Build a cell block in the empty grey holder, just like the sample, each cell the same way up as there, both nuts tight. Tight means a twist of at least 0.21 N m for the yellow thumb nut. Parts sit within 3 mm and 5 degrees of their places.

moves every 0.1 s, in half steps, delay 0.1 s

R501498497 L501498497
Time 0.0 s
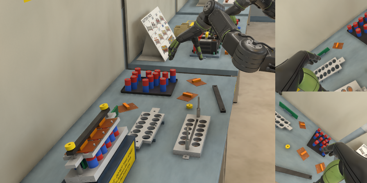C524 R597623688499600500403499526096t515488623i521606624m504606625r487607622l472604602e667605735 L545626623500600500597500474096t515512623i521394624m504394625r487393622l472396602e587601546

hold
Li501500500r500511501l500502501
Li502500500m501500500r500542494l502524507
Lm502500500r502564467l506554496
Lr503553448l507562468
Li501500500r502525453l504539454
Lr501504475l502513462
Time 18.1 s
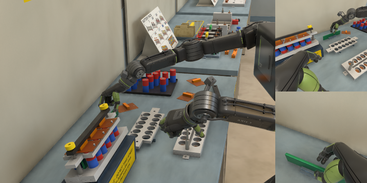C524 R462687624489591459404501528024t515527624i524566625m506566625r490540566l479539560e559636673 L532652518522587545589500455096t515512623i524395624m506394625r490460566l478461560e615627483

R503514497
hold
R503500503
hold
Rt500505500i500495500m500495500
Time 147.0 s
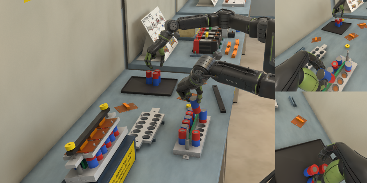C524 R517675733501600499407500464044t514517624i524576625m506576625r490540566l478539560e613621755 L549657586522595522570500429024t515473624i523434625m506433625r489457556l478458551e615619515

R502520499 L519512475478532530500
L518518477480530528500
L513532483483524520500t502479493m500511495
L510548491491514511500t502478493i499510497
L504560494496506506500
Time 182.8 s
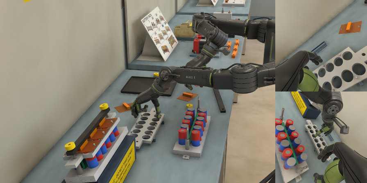C524 R556662636498600500406498467038t515520624i524573625m507573625r490541565l479539559e577616721 L502686610501600500596499472080t515501625i523406626m506406626r490460566l479461559e589628562

R485480621500496500500e595502610 L503510495
R484480623e605498600
R484480623499498498500
R484482623
R484480619501498497500
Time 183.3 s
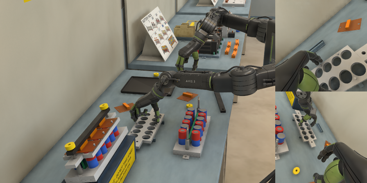C524 R552657670499600500406499465038t515520624i524573625m507573625r490540566l479539559e604617750 L502689611499600500596501472080t515501625i523406626m506406626r490460566l479461559e589630563

R486482610
R489486582
R494490552
R497494524
hold
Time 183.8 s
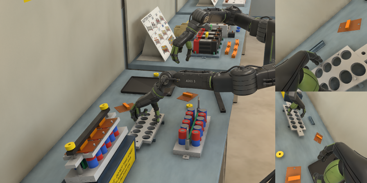C524 R548654695500600500407500464038t515520624i524573625m507573625r490540566l479539559e622618759 L502689611499600500596501472080t515501625i523406626m506406626r490460566l479461559e589630563

hold
hold
hold
hold
R504498494 L503496495
hold
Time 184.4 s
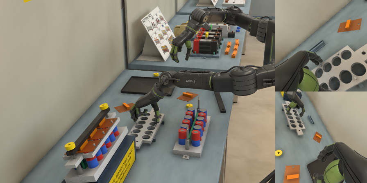C524 R548654696500600500407500464038t515520624i524573625m507573625r490540566l479539559e623619759 L502689611499600500596501472080t515501625i523406626m506406626r490460566l479461559e589630563

hold
L504498499
R504496499
hold
Lt500503500i500496499m500498500r500500501
Lt500513497i500484494m499490497r499500510l500501503
Lt500525492i499476490m499480493r497484536l499497523
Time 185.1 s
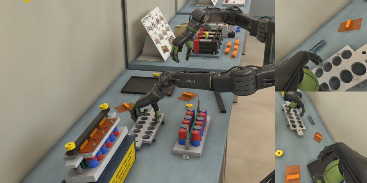C524 R548653696500600500407500464038t515520624i524573625m507573625r490540566l479539559e623618759 L502689610499600500596501472083t515503625i523404625m506405626r490460566l479461559e589630563

Lt499529486i498475487m498472487r496443547l495469544
Lt501523486i498479487m498474486r496414528l490428533
Lt500512489i499487490r499429506l488420504
Lt500505494m499492494r502463492l494443482
Lt500502497r502486493l500476481
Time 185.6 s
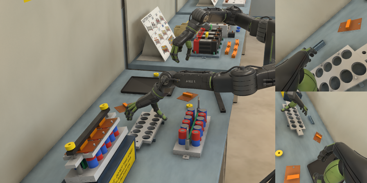C524 R548653696500600500407500464038t515520624i524573625m507573625r490540566l479539559e623618759 L502689610499600500596501472096t515535608i521372608m504371610r486379610l468389597e589630563

Lt500498502i500503503m500504503r501499502l504499499
L504504499t500490508i499511510m500512510r500510508l504510510
L504514499t500488509l502511510
L504526499t500488508i500512509m500511508r500506504e501512510
L504534499i500506504r500504503l500502501e502516512
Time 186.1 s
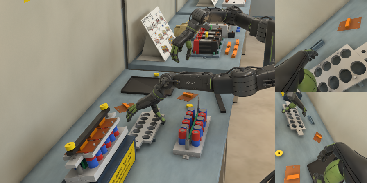C524 R548653696500600500407500464038t515520624i524573625m507573625r490540566l479539559e623618759 L502692610499600500596501472096t515526615i521380616m504381618r488382615l472388596e589631563

L504528499t500496503i500505503e500514513
L504518499t500500501i500503501
L502506499t500507495i500501501
Lt500502499
Lt500494502i500502501m500501501
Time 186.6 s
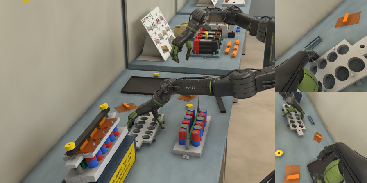C524 R548653696500600500407500464038t515520624i524573625m507573625r490540566l479539559e623618759 L502698610499600500596501472096t515524617i521386619m504385620r488385617l472389597e590634565

Lt500483506i500507502m500504501r500505503l500504504
Lt500497502i500509505m500507505r500508505l500509506
Lt500493504i500509505m500511505r500512504l500511507
Lt500496503i500508503m500510503r500512502l500509506
Lt500489504i500499500m500511501r500510501l500505503
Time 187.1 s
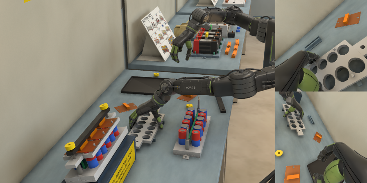C524 R548653696500600500407500464038t515520624i524573625m507573625r490540566l479539559e623618759 L502697610499600500596501472096t515515622i521394624m504394625r488395621l472398603e590634565

Lt500490503i500504501m500499500r500501500l500500501
Lt500476505i500509503m500501501r500502501
Lt501464504i499519505m500505501r500505501
R501498497 Lt501464504m500508501
L503494497t501463505i499520505m500509501l500499500
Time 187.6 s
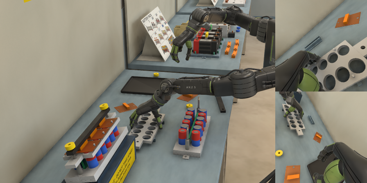C524 R548653696500600500407500464038t515520624i524573625m507573625r490540566l479539559e623618759 L502697610499600500596501472096t515513623i521394624m504397626r488397621l472401605e590634565

L503486497r500506501
L508468497t500464504
L516452497
L536442488
L557440481
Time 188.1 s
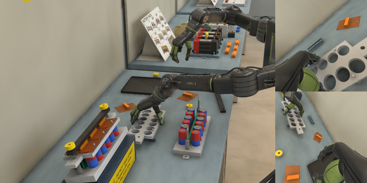C524 R548654696500600500407500464038t515520624i524573625m507573625r490540566l479539559e623618759 L504691610499600500596501472096t516513623i521395624m504397626r487397621l472400605e590631561

L574440476e520454422
L584442474e527452422
L588442473
L590444472t498464504i500520504r501506501
L590444472
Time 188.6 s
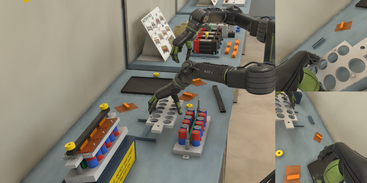C524 R548654696500600500407500464038t515520624i524573625m507573625r490540566l479539559e623619759 L524676604498600500596502472096t516513623i520395624m504397626r487397621l472400605e596619540

L592452472
L588464473e541476446
L582478475e539482453
L563492481e529492467
L539504489e515504482
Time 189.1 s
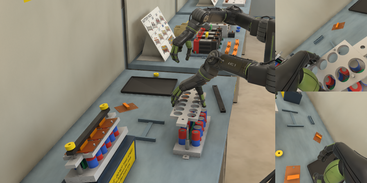C524 R548653696500600500407500464038t515520624i524573625m507573625r490540566l479539559e623618759 L545667597498600500596502472096t515513623i521396625m504397626r488397621l472400605e607613524

L517506494e508502491
hold
L503500497
hold
hold
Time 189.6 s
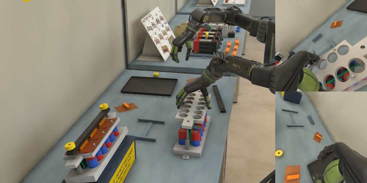C524 R548653696500600500407500464038t515520624i524573625m507573625r490540566l479539559e623619759 L550668596499600500596501472096t515513623i521396625m504397626r488397621l472400605e610613521

L502498499
L502498499
L502498499
L502498499
Lt499465504i500518504r500507502
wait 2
L502500499
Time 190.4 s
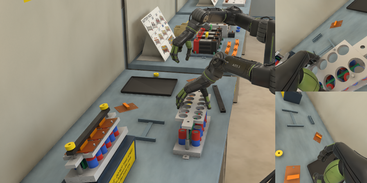C524 R548653696500600500407500464038t515520624i524573625m507573625r490540566l479539559e623619759 L550668596499600500596501472096t515512623i521395624m504397626r487397622l472400605e610613521

L502504499499502498500t499466504r501506501
L500506500497502499500
L500508500497500499500
L502508499
L502510499
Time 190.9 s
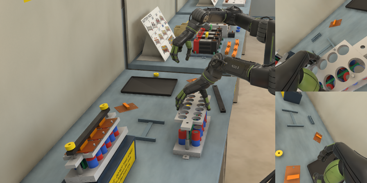C524 R548653696500600500407500464038t515520624i524573625m507573625r490540566l479539559e623619759 L550670596500600499596499471096t515513623i521395624m504397626r488397622l472400605e609614522

L504514499
L504520499
L502524499
L502526499
L504528499
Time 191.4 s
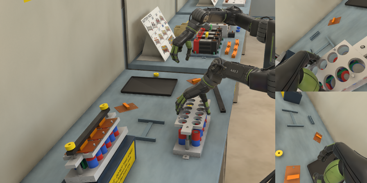C524 R548653696500600500407500464038t515520624i524573625m507573625r490540566l479539559e623619759 L550675597501600499596499471096t515513623i521395624m504397626r488397622l472400605e608617523

L503524497
L501518497
L501512497
L502512499
L502514499
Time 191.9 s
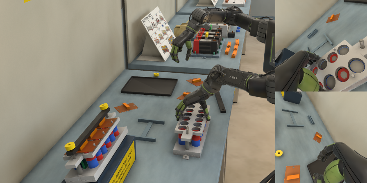C524 R548653696500600500407500464038t515520624i524573625m507573625r490540566l479539559e623619759 L550682596501600499596499471096t515513623i521395624m504397626r488397622l472400605e608621523

L502512499e496502506
L504508499
hold
hold
hold
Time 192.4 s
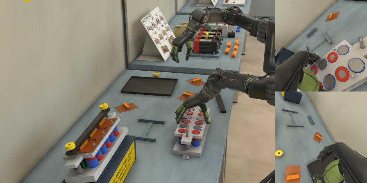C524 R548653696500600500407500464038t515520624i524573625m507573625r490540566l479539559e623619759 L550685597501600499596499472096t515513623i521395624m504397626r488397622l472400605e608622523

R489504493t500504500i500496500m500496500 L501500497t500475505i500514504m500507501r500505501
R470510487 Lt500492502i500505501m500502500r500502500
R443522475500498500500 Lt500501499i500499499m500499500r500499500l500499499
R421532465i500499500e431496468 Lt500504498i500497498m500496499r500497500l500497498
R408538459t501508499i500497500m500496499r500500498l500501499e419496459 L502498499t500503498i500496498r500497500
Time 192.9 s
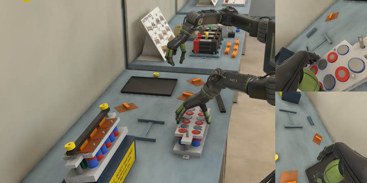C524 R541656693500600500407500464030t515524624i524569625m507569625r490540566l479539559e616619757 L550685596501600498596499471096t515514622i521395624m504396626r488396621l472400605e608622523

R402536459501498502500t500501500i500499500m500498500r499500500l500501500 Lr500497500
R401540457501496502500t501507499i500496499m500496499r500500498l500500499 Li500499500m500497499r500495498l500498499
R401540457499496503500t500497501i500501500m500502500r500500501l500500501 L504496499m500497498l500496498
R401540457499496504500 L504486499
R400540457501496504500m500503501e428514423 L504474499t500499500i500500499l500497498
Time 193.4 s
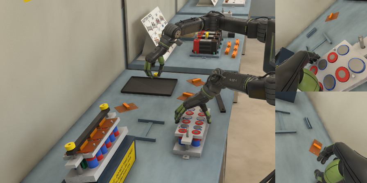C524 R512669681501600500408501461024t515528624i524567625m507566625r490540565l479539559e594620743 L550685597501600499596499471096t515517620i521391623m504391624r488390620l472394601e608622523

R400538457501494502500e428518410 L501452497m500499500
R400536457499494504500e431522400 L503432495i500499499l500498498
R409540461499496504500 L505422490l500498498
R419540466501496504500 L510422480500498500500l500498499
R443544475 L523438455500494500500
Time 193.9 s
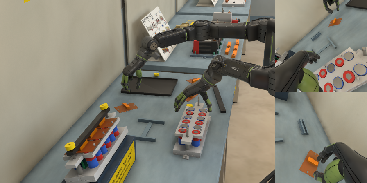C524 R485680670500600500410500456028t515525624i524568625m507569626r490540566l478539560e576626719 L550670595500600499596499472096t515516620i521390622m504390623r488389620l473395601e609614522

R467546483501498502500 L534458425500490500500
R487536494 L543474401500486500500l499498498
R499524498 L548480389500484500500e594498435
R502510499 L551486386500484500500e603504441
R502502499499500503500 L549486387500484500500l499496498e606508450
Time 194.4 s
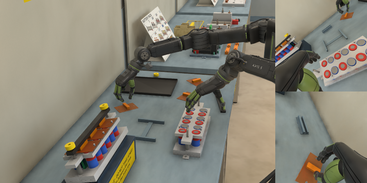C524 R479690667500600500411500455028t515525624i524568625m507569626r490540566l478539560e571632703 L560661572500600499599500483096t515516620i521390622m504390623r488389620l472394601e627611508

R503498501 L549486387499484498500l499496498e608512458
L549486387501484497500e608516469
L547486388500484500500l500501500e606518478
L549486387500484500500
L549484387500484500500
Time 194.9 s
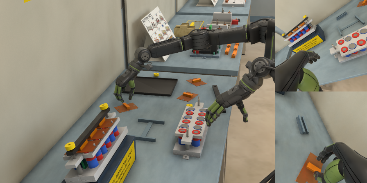C524 R478691667499600499411499455028t515525624i524568625m507569626r490540566l478539560e571633703 L572658544500600500600500497096t515516620i521390622m504390623r488389620l472392600e657614497

L547484388500484500500l500498499
L547486392499484498500l500498499
L545488401499486498500
L534490425500490500500l500498498
L522492453498492501500
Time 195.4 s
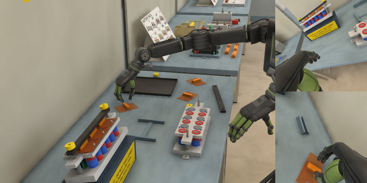C524 R479691667499600500411499455028t515525624i524568625m507569626r490540566l478539560e571633703 L585655512500600501599500512096t515516620i521390622m504390623r488389620l472393601e681620498

L511494477
Ll499496498
L501496502500500500500l499496498
hold
Ll500501500
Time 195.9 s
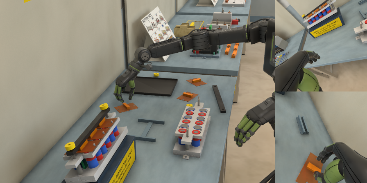C524 R478691667499600499411499455028t515525624i524568625m507569626r490540566l478539560e571633703 L587654507500600500599500514096t515516620i521390622m504390623r488389620l472391599e685621498

hold
hold
R502498506 L502496506
Ll500498499
hold
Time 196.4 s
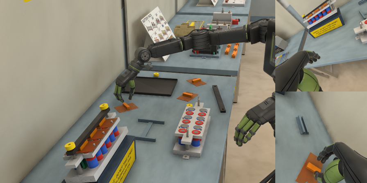C524 R478691668499600500411499455028t515525624i524568625m507569626r490540566l478539560e571633703 L587654508500600500599500514096t515516620i521390622m504390623r488389620l473395602e685621498

hold
R503508501 Ll499497498
R503518501
R503530501
R501536502500498500500
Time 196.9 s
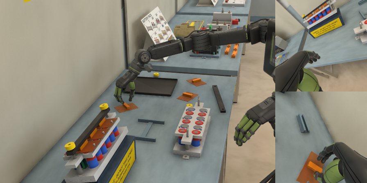C524 R478693668499600500411499455028t515525624i524568625m507569626r490540566l478539560e571634702 L587654508500600500599500514096t515516620i521390622m504390623r488389620l472392600e685621498

R503530501
R503516501
R503506501
hold
hold
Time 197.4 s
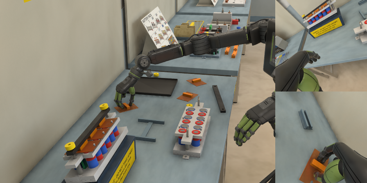C524 R478699668499600500411499455028t515525624i524568625m507569626r490540566l478539560e571638699 L587654508500600500599500514096t515516620i521390622m504390623r488389620l472392600e685621498

Rt500506500i500496500m500494500
hold
Rt500506500i500496500m500494500
Rt500505500i500496500m500494500
Rt500505500i500496500m500494500
Ri500496500m500499499
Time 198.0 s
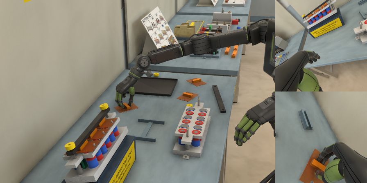C524 R478699668499600500411499455017t515531625i524563625m507562626r490540566l478539560e571638699 L587654508500600500599500514096t515516620i521390622m504390623r488389620l472392600e685621498

Rt500500499i500495500
Rt500503499i500499500m500497499
Rt501514495i499495498m499491497r500500499l500500499
Rt503527491i498490496m499486495r500500497l501500497
Rt504534485i497485494m499483492
Rr500500497
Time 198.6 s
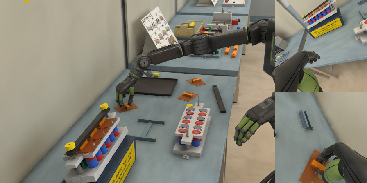C524 R478699667499600500411499454011t515533624i524560625m506559625r490540565l478539559e571638699 L587654508500600500599500514096t515516620i521390622m504390623r488389620l472392600e685621498

Rr500500497l501500498
Rl501500498
Rr500500497l500500498
Rr500500497l500500498
hold
Rm496483491r500501497l500501498
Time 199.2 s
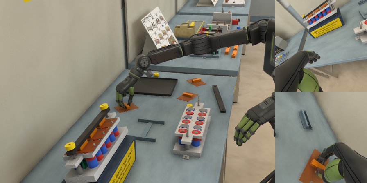C524 R478699668499600500411499455010t516535624i523560625m509559625r490540560l479539554e571638699 L587654508500600500599500514096t515516620i521390622m504390623r488389620l472392600e685621498

hold
hold
R503498501r500501499l500501499
hold
hold
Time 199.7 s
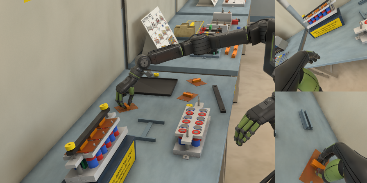C524 R478699667499600500411499454010t515535624i523560625m506559625r490541557l478541552e571638699 L587654508500600500599500514096t515516620i521390622m504390623r488389620l472392600e685621498

R503490501t503529487i499487495m499484492r499501499l500501499
R504480499t503527488m500485493
R510468491500504500500t502526489i499488495r499501499
R520460479502506499500m500486493r500501500
R538460456500512500500t502525490i498489496e504464539
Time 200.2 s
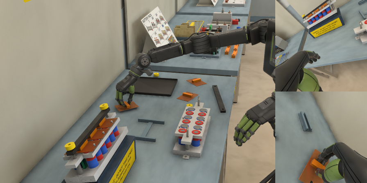C524 R479696666500600500411499455010t516534624i523560625m507559625r490542556l478542551e571636701 L587654508500600500599500514096t515516620i521390622m504390623r488389620l472392600e685621498

R553464436500516500500m498486493r500501500
R562470425500518500500t501524490
R562470421499520498500
R562472419497522499500
R562472419498520501500
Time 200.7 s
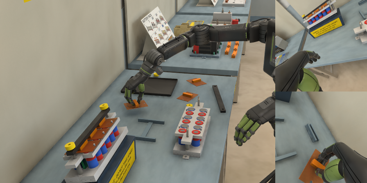C524 R492688649499600501405500468010t516534624i523560625m506559625r490543556l478542551e572627708 L587654508500600500599500514096t515516620i521390622m504390623r488389620l472392600e685621498

R562472421500520500500e488478464
R562470419499520498500e486478452
R562470419499520498500e489484447
R562470421500520500500t501523491i499489496e490486438 Le496500501
R562470421500520500500e490484432
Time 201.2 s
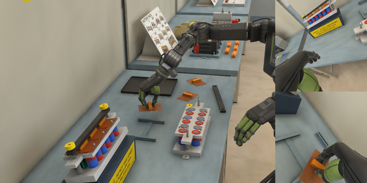C524 R508680627499600500401499487010t515534624i523560625m506559625r490543556l478542551e569623699 L587654508500600500599500514096t515516620i521390622m504390623r488389620l472392600e685620498

R562476421499520498500e492488425
R562466419498520501500e497484421
R562472421500520500500e502488415
R562470421500520500500e507486407
R562470421500520500500e514484407
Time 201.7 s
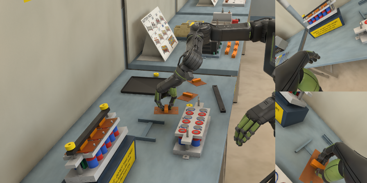C524 R523674607499600500400499504011t515534624i524560625m506559625r490543556l478542551e568619679 L587654508500600500599500514096t515516620i521390622m504390623r488389620l472392600e684621498

R562472421500520500500
R560468421500518500500
R555482431500516500500
R546492443500514500500
R532514462500510500500
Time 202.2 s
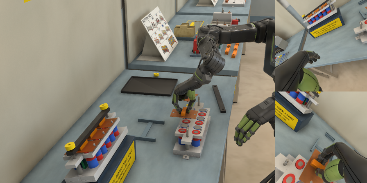C524 R541667583499600500403499523011t515534624i524560625m506559625r490543556l478542551e573616655 L587654507500600500599500514096t515516620i521390622m504390623r488389620l472392600e684621498

R517534482
R505538496500502500500t500523491
R503530501
R503516503
R503506503498500501500e501498496
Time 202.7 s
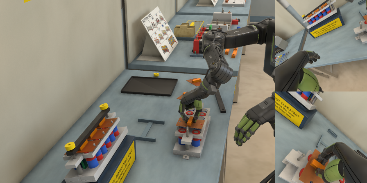C524 R545675577499600500404499528011t515534624i524560625m506559625r490543556l478542551e577621647 L587654508500600500599500514096t515516620i521390622m504390623r488389620l472392600e684621498

hold
hold
hold
hold
hold
hold
